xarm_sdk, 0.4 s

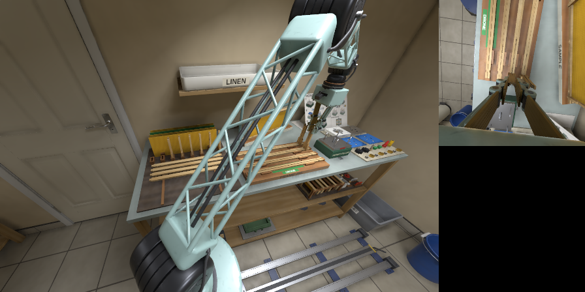R -782 -447 188, 0 -1 -100, -2 -100 1, 21. Base. Head -106 37. Camera -43 127 629, -22 -77 -60, -96 27 0
arm.set_servo_cartesian([-782.4, -447.1, 187.9, 179.5, -0.1, -1.2])
arm.set_gripper_position(100)
base.move(0.0, 0.0, 0.0)
head.move(-105.7, 37.1)

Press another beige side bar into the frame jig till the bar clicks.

arm.set_gripper_position(164)
base.move(-0.2, 0.0, 0.0)
